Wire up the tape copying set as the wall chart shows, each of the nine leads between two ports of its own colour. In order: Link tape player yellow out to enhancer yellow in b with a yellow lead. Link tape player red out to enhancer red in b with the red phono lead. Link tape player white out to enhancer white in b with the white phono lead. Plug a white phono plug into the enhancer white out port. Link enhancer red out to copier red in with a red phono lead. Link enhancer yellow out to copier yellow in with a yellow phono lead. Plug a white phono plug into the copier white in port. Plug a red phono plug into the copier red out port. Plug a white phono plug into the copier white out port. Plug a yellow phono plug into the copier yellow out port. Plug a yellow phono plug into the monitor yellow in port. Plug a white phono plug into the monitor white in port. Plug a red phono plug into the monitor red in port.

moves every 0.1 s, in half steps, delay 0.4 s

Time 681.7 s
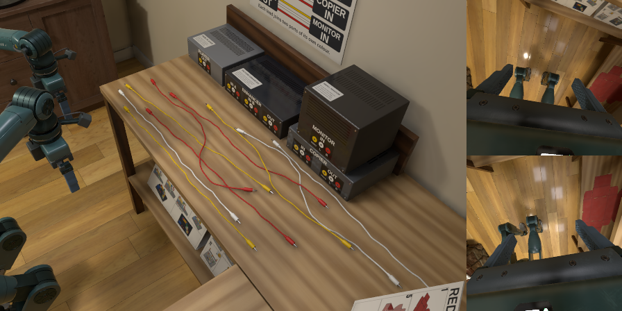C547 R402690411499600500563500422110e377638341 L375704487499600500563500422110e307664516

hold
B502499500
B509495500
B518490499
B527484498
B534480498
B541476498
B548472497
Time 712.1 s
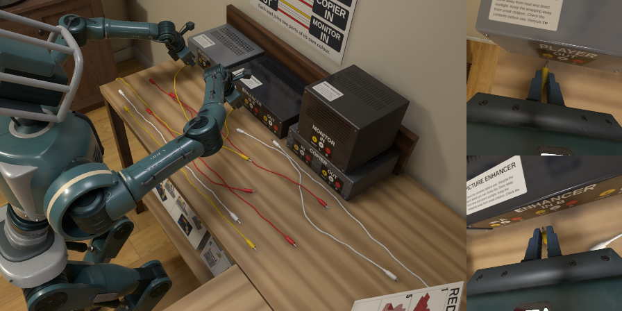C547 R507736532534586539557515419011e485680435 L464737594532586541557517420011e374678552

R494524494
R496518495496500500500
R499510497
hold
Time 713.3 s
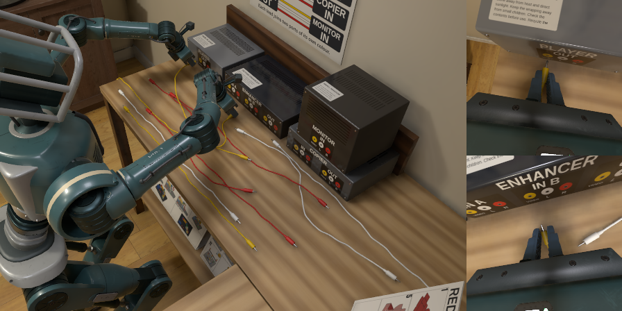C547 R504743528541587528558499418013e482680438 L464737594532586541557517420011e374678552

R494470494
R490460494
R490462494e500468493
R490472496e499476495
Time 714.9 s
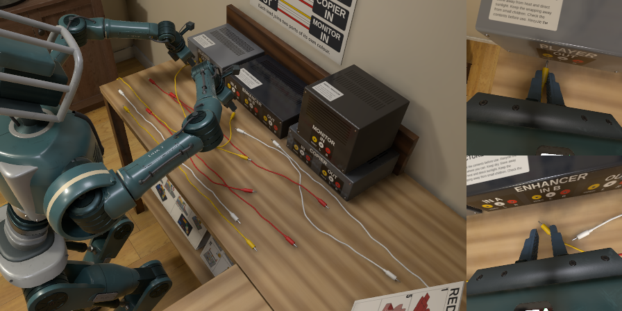C547 R501734526538587533566499425023e484674434 L464737594532586541557517420011e374678552

R502502501501470498500
R502500501501486498500
R501500498500496500500
hold
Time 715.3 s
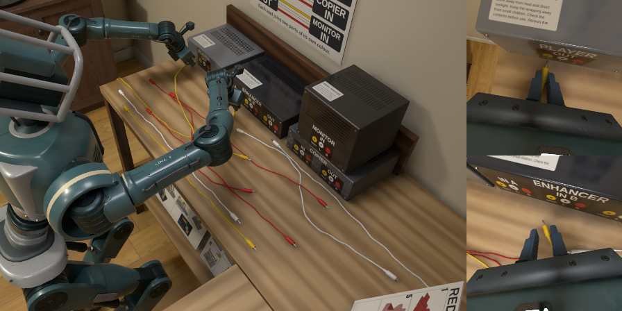C547 R502734526521587545590500457023e491678426 L464737594532586541557517420011e374678552

hold
R502514501
R502530501
R499546502
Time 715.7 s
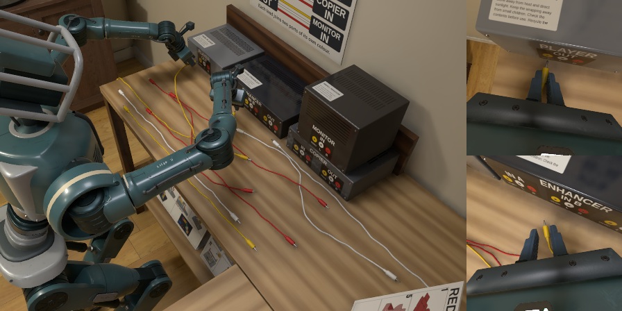C547 R502734527515586548596500470023e492680425 L464737594532586541557517420011e374678552

R500548500
R500540500498500499500
R500524500
R500510500
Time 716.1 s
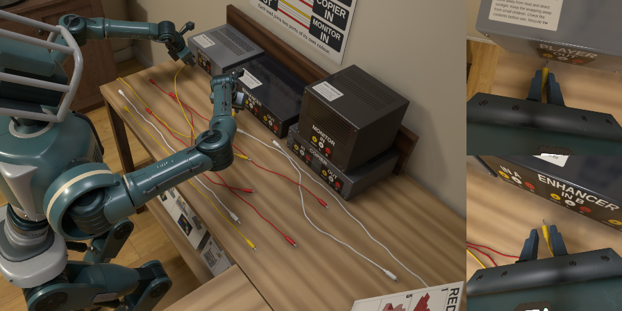C547 R503738527515586548595500470023e492681425 L464737594532586541557517420011e374678552

R500508500e498494503
Re499498502
hold
hold
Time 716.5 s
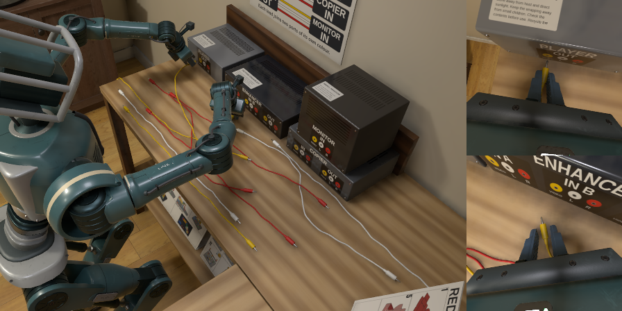C547 R502745527515587547595500470023e492685426 L464737594532586541557517420011e374678552

R500506500
R499504497500500500477
hold
hold
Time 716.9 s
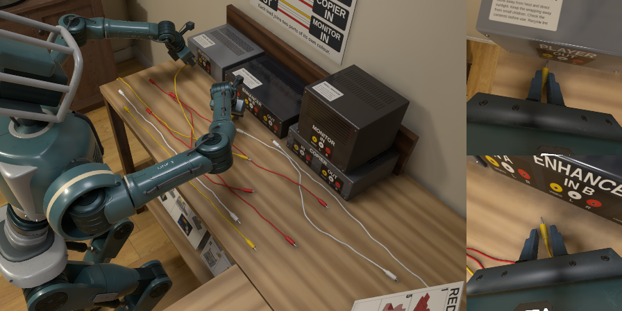C547 R502745527515586548595500470023e492685426 L464737594532586541557517420011e374678552

hold
hold
hold
R500496500499506502500
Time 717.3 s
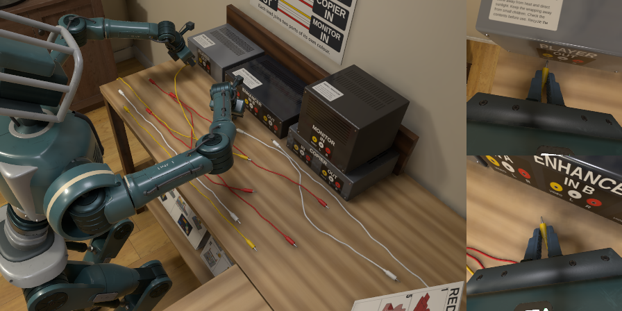C547 R502745526515586548595500470011e492685425 L464737594532586541557517420011e374678552

R501484503501516505500
R501468505505534508500
R504460509505548510500
R506464513506558513500e480470525
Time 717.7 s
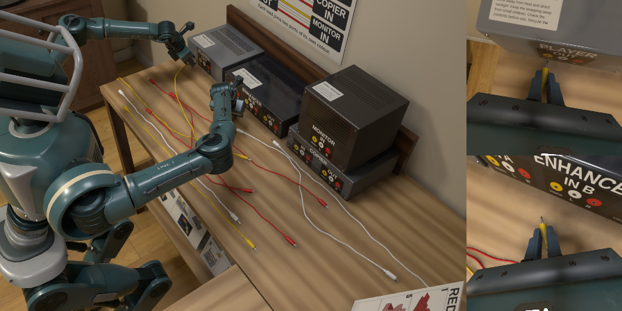C547 R502745526515586548595500470011e492685425 L464737594532586541557517420011e374678552

R510472518511562513500
R515482521510554511500
R516496519507540507500
R512502515505524503500
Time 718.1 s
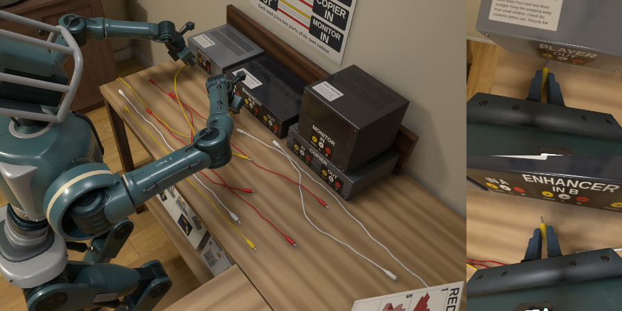C547 R503739528522586545583507445011e491681427 L464737594532586541557517420011e374678552

R509504508
hold
R500502500500500500500
hold
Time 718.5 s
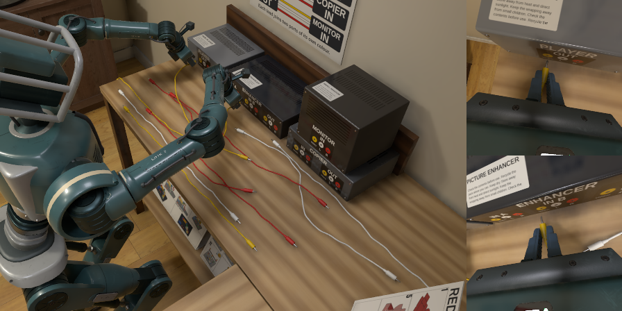C547 R506736532532586541559516421011e486679434 L464737594532586541557517420011e374678552

R500500500
hold
R502500501
R507504504502500501500 L504502505
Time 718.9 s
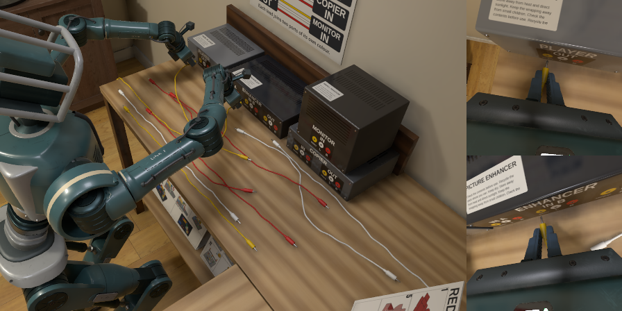C547 R506736532533585541557516419011e485680435 L464737594532586541557517420011e374678552

R512506507503500499500 L508504510
R514506508 L511506509500502500500
R512504507 L511504509
R514502508 L513502510500500500500
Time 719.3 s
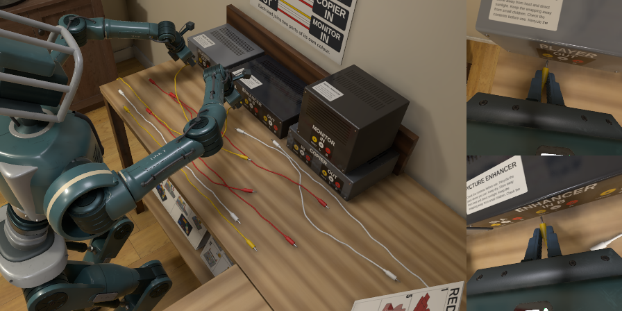C547 R507736533533585541557516420011e485680435 L464737594532586541557517420011e374678552

R517500510 L516500512
R521500515 L521500515
R525500517 L523500516
L520498513
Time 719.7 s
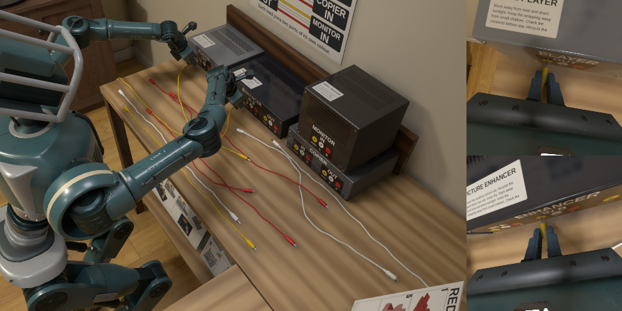C547 R509737534533585542557517420011e484682436 L466738596532586540557517419011e377679552

hold
R514500508
hold
hold
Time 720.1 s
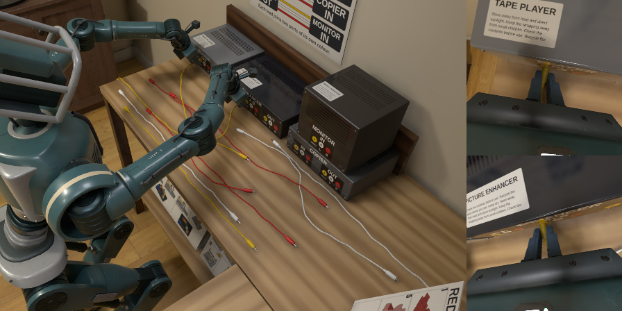C547 R511737536532586540557517419011e481684440 L468738597531587540557517420011e381680550

hold
R507500504503500499500 L505500503501500498500
R500500500500500500500 L500500500500500500500
R498500499 L498500499
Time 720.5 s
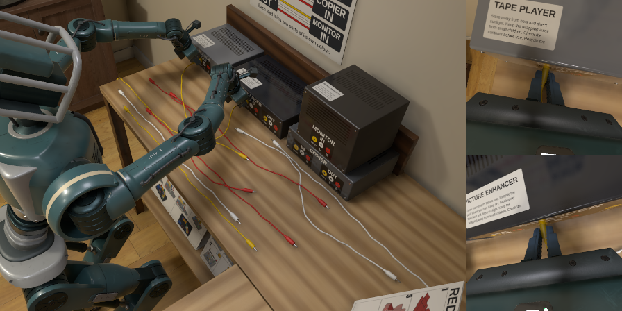C547 R511737536532586540557517420011e481684440 L468738597530587540557517420011e382680550

hold
hold
R500500500500500500510 L500500500500500500510
R500500500500500500509 L500500500500500500509
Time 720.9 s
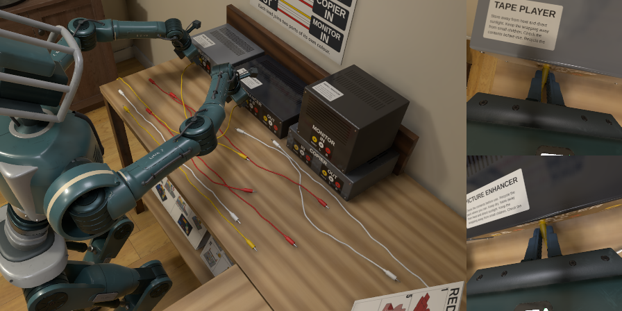C547 R511737536532586540557517420011e481684440 L468738597530587540557517420011e382680550

hold
hold
L498498499
R497494498 L497492498
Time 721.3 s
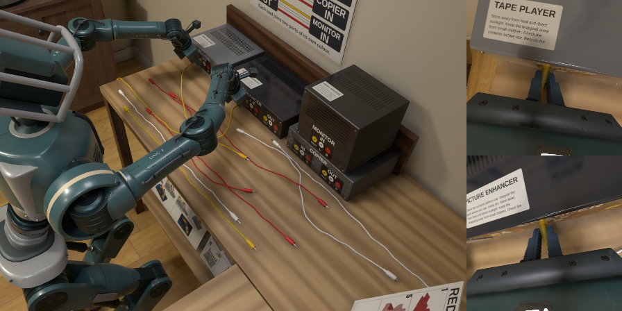C547 R511737536532586540557517420017e481683439 L468738597530587540557517420015e382680551

R496486495500504500500 L493482493500496500500
R492474486500510500500e507472488 L484468483498484499500
R488466474498516499500e510460483 L478460470497470498500
R491464453496528500500 L475464457498454496500
